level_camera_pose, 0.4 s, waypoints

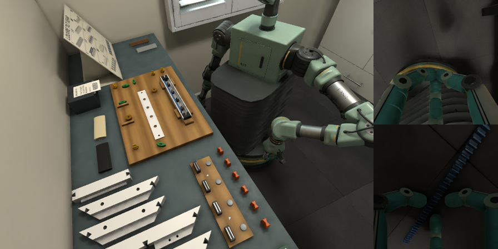R 8 1363 1153, 0 100 -1, 50 0 -87, 31, tips 0 -23 132, 20 12 133, -20 12 132. L 338 904 513, 0 100 0, -81 0 -58, 0, tips 0 8 147, 7 -3 146, -6 -4 147. Base. Camera 1368, -6 77 64, 100 8 0
R502841538500600499550500413031t500500500i500500500m500500500 L584726378500600500419500442000t500500500i500500500m500500500 B500500500

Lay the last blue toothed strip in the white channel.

R502842538500600500550500413031t500500499i500500501m500500501 Lt500496499i495502498m506503497
